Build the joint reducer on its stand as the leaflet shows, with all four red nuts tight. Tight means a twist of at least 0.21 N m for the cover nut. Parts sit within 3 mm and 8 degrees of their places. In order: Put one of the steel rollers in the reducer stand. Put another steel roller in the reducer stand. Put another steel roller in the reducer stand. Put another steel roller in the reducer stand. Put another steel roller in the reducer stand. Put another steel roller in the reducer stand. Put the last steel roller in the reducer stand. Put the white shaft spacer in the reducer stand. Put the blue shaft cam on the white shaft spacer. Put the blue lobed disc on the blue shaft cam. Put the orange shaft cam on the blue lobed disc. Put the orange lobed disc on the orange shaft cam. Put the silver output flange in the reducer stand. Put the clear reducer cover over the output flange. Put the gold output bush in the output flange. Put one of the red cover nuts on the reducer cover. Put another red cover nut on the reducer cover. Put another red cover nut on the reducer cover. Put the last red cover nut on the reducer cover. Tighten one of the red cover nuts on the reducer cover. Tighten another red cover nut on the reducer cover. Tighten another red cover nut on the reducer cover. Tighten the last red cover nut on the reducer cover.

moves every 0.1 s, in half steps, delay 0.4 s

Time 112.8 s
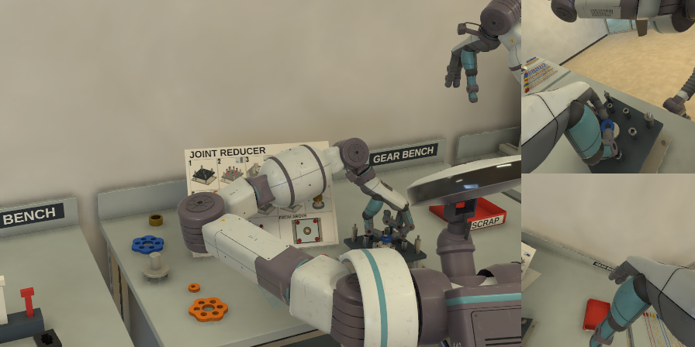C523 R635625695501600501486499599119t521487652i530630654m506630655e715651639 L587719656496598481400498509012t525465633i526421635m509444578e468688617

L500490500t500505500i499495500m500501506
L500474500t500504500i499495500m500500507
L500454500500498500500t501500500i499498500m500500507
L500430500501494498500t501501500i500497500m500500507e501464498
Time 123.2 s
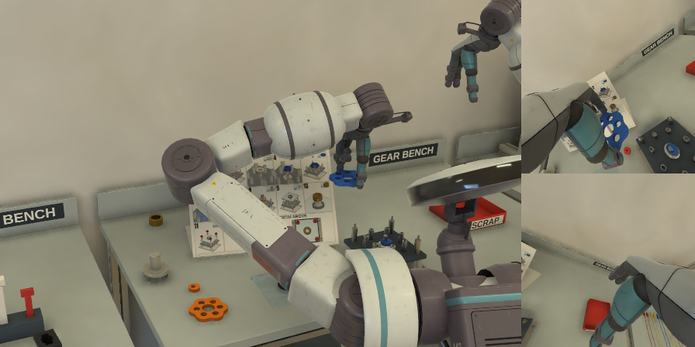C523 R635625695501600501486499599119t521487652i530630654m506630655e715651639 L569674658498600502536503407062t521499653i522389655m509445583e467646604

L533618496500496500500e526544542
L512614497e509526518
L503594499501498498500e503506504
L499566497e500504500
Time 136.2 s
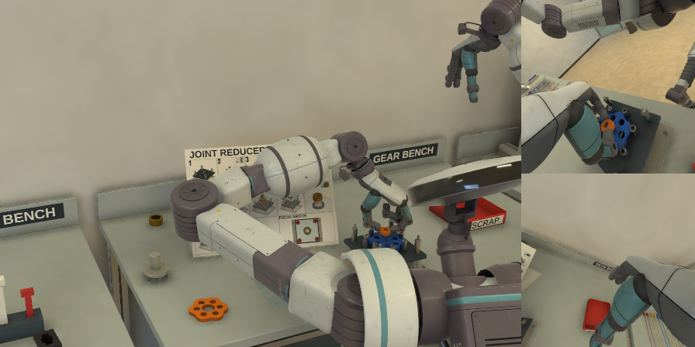C523 R635625695500600501486499599119t521487652i530630654m506630655e715651639 L585713656500600500402500519012t525465633i526421636m509445581e464678612

L500502500488500503500
L502504501485498504500
L502506501485498504500
L500506500
L500506500
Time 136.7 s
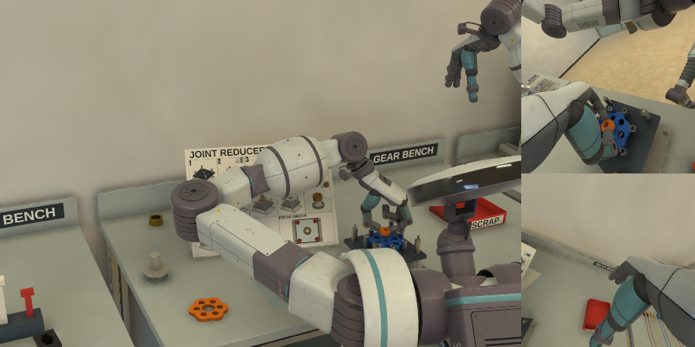C523 R635625695501600501486499599119t521487652i530630654m506630655e715651639 L585713655499600496402500519011t525465633i526421636m509445583e465678613

L500504500
L500504500
L500506500
L500506500
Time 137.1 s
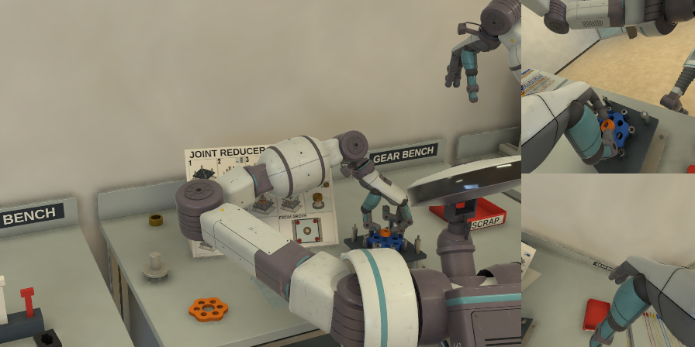C523 R635625695501600501486499599119t521487652i530630654m506630655e715651639 L585714655498599489402500518011t525465633i526421636m509445583e466679614

L500506500
hold
hold
hold
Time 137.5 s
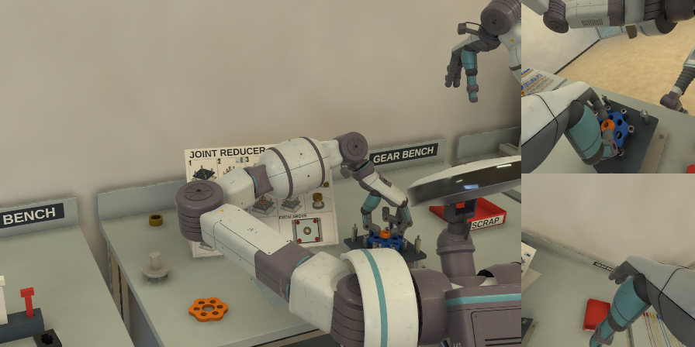C523 R635625695500600501486499599119t521487652i530630654m506630655e715651639 L585716655498599489402500518011t525465633i526421636m509445583e466680614

L500506500501496498500
L498512499501492498500
L498514499499492497500
L499512502499494497500t500498499i501503499m500500501
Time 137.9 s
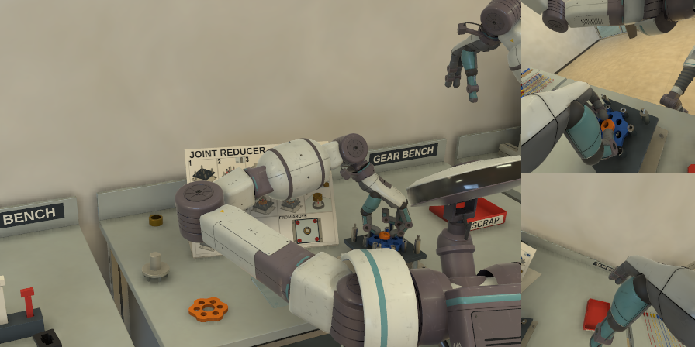C523 R635625695500600501486499599119t521487652i530630654m506630655e715651639 L585716655498599489402500518011t525465633i526421636m509445583e466680614

L499508502501496498500t500499500i500501500
Lt500501500i500499500m500500499
Lm500500499
L500500500t500502500i500499500e502494501
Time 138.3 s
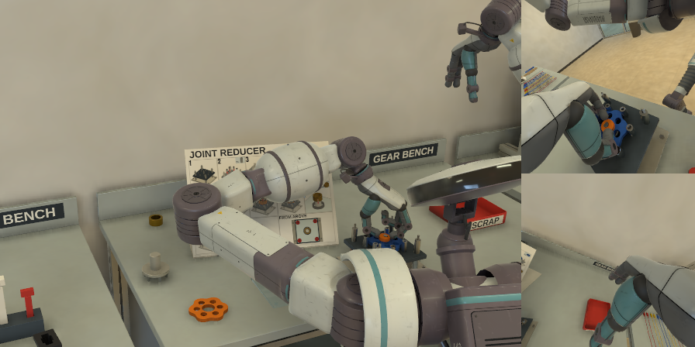C523 R635625695500600501486499599119t521487652i530630654m506630655e715651639 L585718655500599489401501514011t525465633i526421636m509445583e465682613

L500496500t500502500i500498500e502494501
L500490500t500505501i499497500e502494501
L498474499t500506500i499493499m500500503e499486497
L495456497t500501500i500498499m500501507e496476494
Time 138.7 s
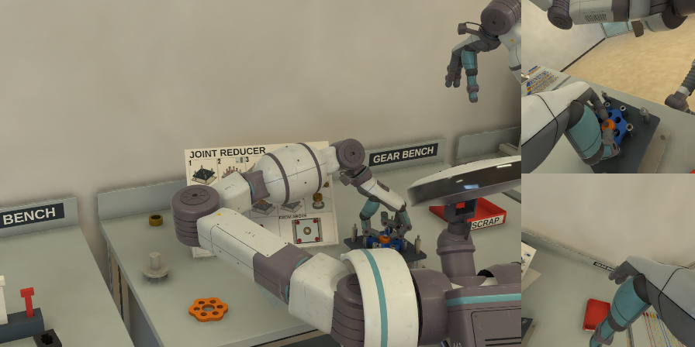C523 R635625695500600501486499599119t521487652i530630654m506630655e715651639 L585719655500599490401501513012t525465633i526420636m509445582e464681612

L477436489500494500500t500502500i500496499m500500507
L453432477500486500500t500505500i500495500m500500506
L418444463503478499500t499509504i498491502m500500504e432480416
L391468449503472499500t497510510i497490507e415490386
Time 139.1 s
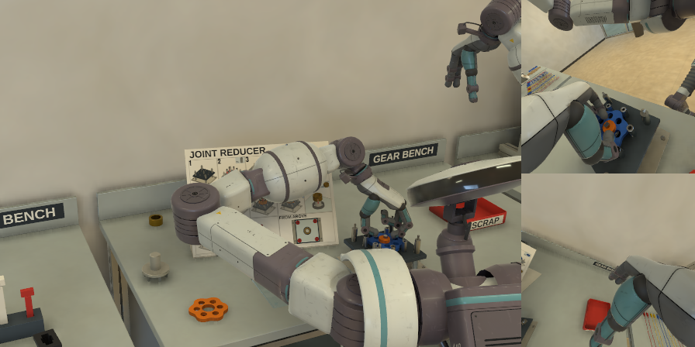C523 R635625695501600501486499599119t521487652i530630654m506630655e715651639 L585715655500599489401502513020t525470633i525415636m509445584e464678612

L379486443502468501500t495510515i497493511e410502365
L377498442500468500500t498509514i498490515e415514354
L378504445502466501500t501509509i499494511e427520349
L378506445502464501500t503509504i500491506e435522340
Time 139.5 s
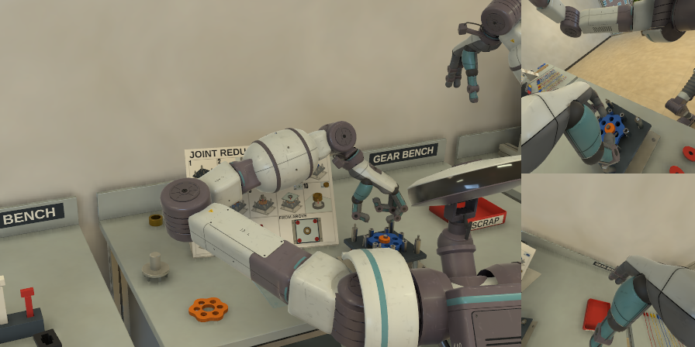C523 R636625695500600501486499599119t521487652i530630654m506630655e715651639 L573703650502600491400502501029t524476636i524408637m509446592e452674596

L379504443501462503500t503512502i500489502e450520338
L379504443501460503500t502511501i500487501
L379506443501460503500t501512500i500488500
L379506443501460503500t497508500i500492500
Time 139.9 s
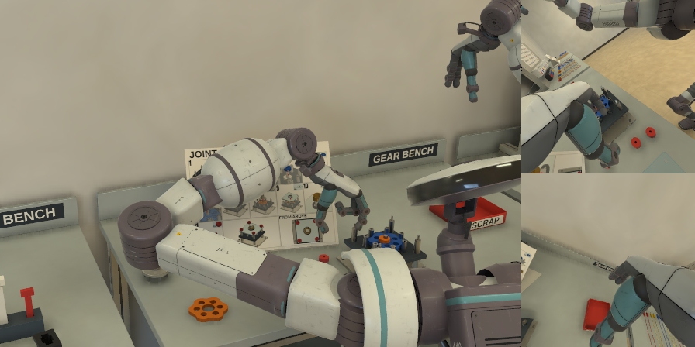C523 R635625695500600501486499599119t521487652i530630654m506630655e715651639 L548703638504600494403502477048t522489652i522396653m509446592e436678564

L379504443501460503500
L379504442501462503500
L379504442502462505500e517532359
L379506443502462505500e527532371
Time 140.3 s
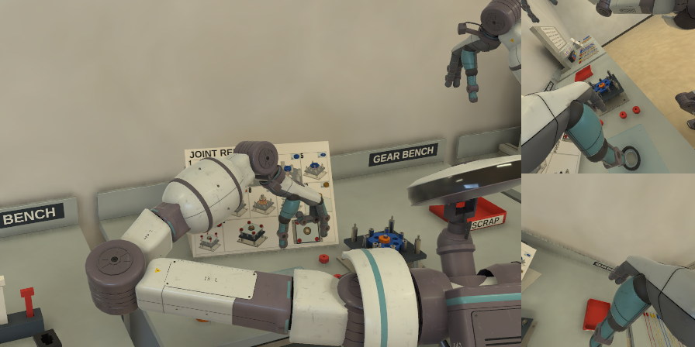C523 R635625695500600501486499599119t521487652i530630654m506630655e715651639 L523704626505600496413502450070t524503653i521380655m509446592e430684530

L379506446501464503500e531536382
L380510444501466503500
L384522446500468504500
L391540450500470504500e543522403
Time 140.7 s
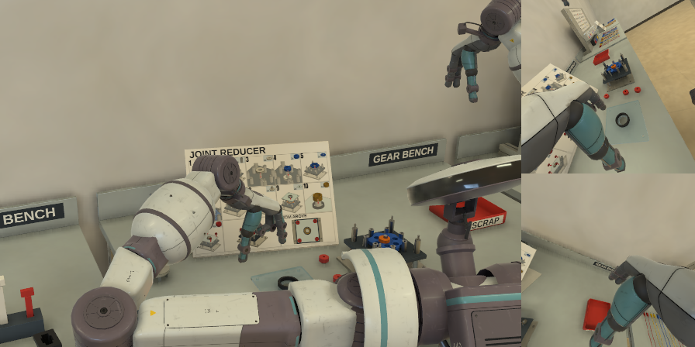C523 R635625695500600501486499599119t521487652i530630654m506630655e715651639 L498705615504600499431502428075t521507653i521378655m509446592e433690499

L415564461500474504500e540520422
L443580475500478504500e535516437
L472578489498486504500
L492564498
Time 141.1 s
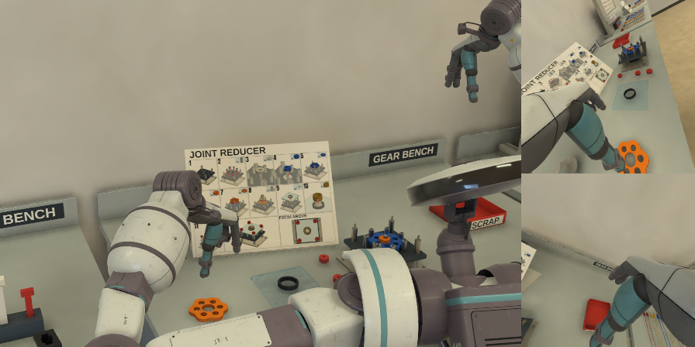C523 R635625695500600501486499599119t521487652i530630654m506630655e715651639 L473709603503600501450502413074t521506653i521378655m509446592e442696476

L501536503
hold
hold
L500500500
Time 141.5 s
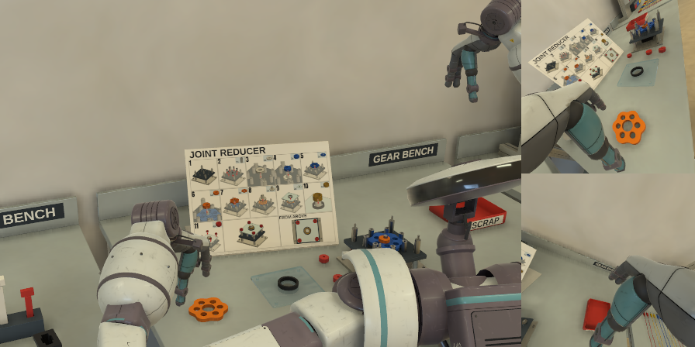C523 R635625695500600501486499599119t521487652i530630654m506630655e715651639 L463723599501600501462501407074t521506653i521378655m509446592e447697466

hold
hold
L518508500
L534518499
L543530499e504504491
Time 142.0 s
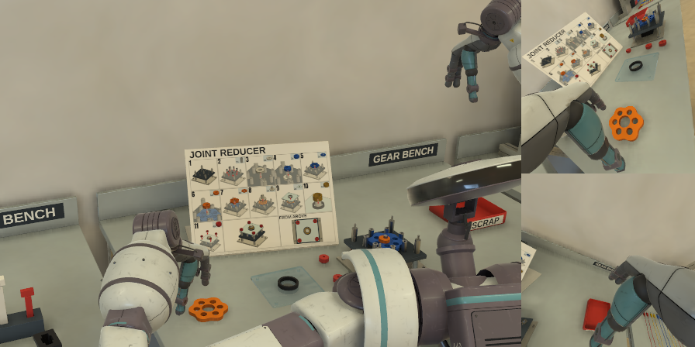C523 R635625695500600501486499599119t521487652i530630654m506630655e715651639 L463727599500600501462501408074t521506653i521378655m509446592e448697466

L538536500e503508493
L524536501
L509530500
L503516499
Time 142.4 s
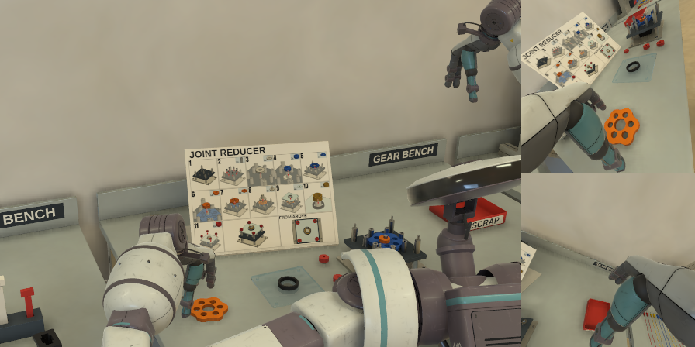C523 R635625695501600501486499599119t521487652i530630654m506630655e715650639 L468730599500600501462501408074t521506653i521378655m509446592e448697465

L500506500
hold
Lt501499500
Lt501498500i500502500
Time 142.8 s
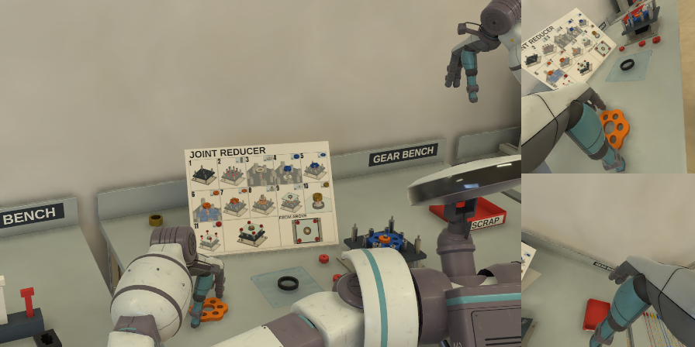C523 R635625695500600501486499599119t521487652i530630654m506630655e715650639 L472735599500600501462501408075t520507653i521378655m509446592e448697464

L498506499t501495500i500505500
L498508499t501494500
L498508499503498499500t501493500i500506500
Lt500491501i500507501
Lt501491501i500507500
Lt501491501i500506500
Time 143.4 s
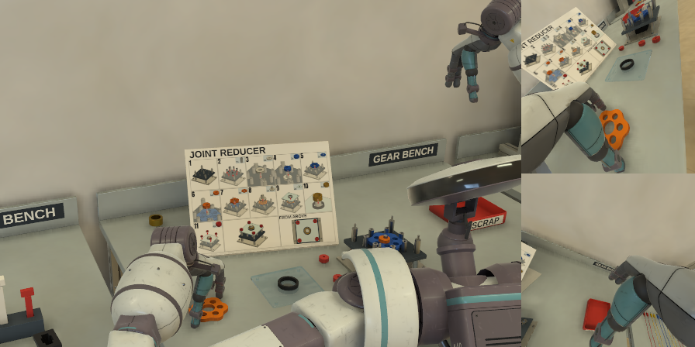C523 R635625695500600501486499599119t521487652i530630654m506630655e715650639 L472735599500600500462500408074t521507653i521379654m509446592e448697465

L499510502t501491501i500506500
Lt501491501i501508501
hold
hold
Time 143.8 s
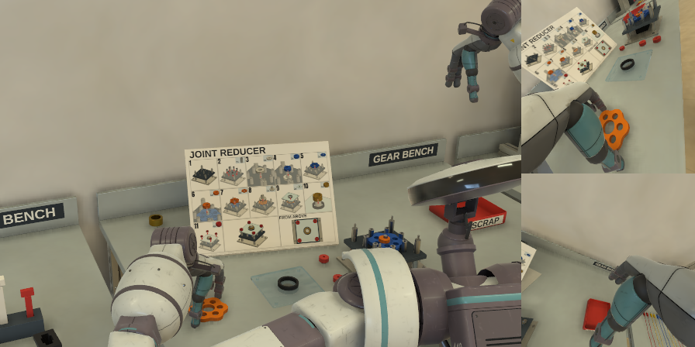C523 R635625695500600501486499599119t521487652i530630654m506630655e715651639 L472735599500600501463501407070t521505652i521384654m509446592e449697464

Lt500491501i500507501
L500512500500502500500i500506500
hold
hold
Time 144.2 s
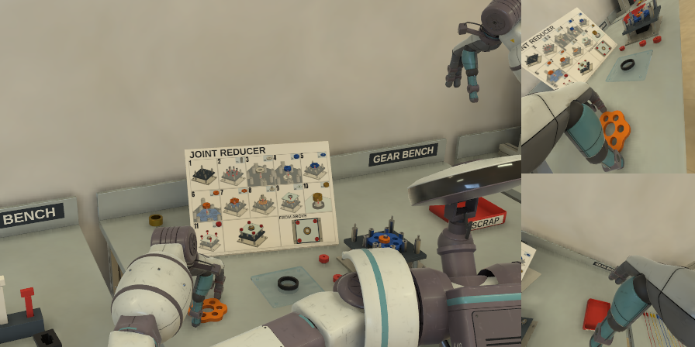C523 R635625695500600501486499599119t521487652i530630654m506630655e715651639 L472735599500600501463501407066t521503652i521388654m509446592e449697464

Li501502501
L498510499t501491501i501507501
L498498499t501486502i502513501m500500497
L499480502m500501496
L504450506501494498500t500490501i501510500m500500496e494504508
L509422513501488498500t500492500i500509500m500500496e485502526
